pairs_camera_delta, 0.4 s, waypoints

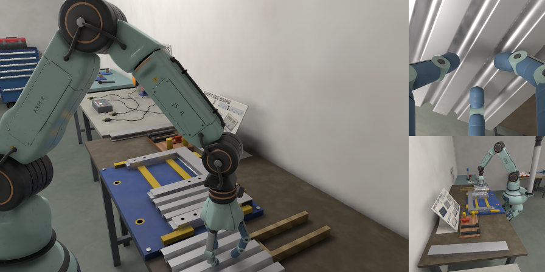R 40 269 705, 1 93 37, 49 31 -81, 42, tips 0 -29 147, 25 15 147, -25 14 146. Base. Camera 1347, -1 -93 -37

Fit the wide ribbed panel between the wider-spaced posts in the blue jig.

position x=+0 y=+20 z=+8 grip=+1 thumb thumb_x=+0 thumb_y=+0 thumb_z=+0 index index_x=+0 index_y=+0 index_z=+0 | base forward=+0 left=+0 turn_left=+0.0
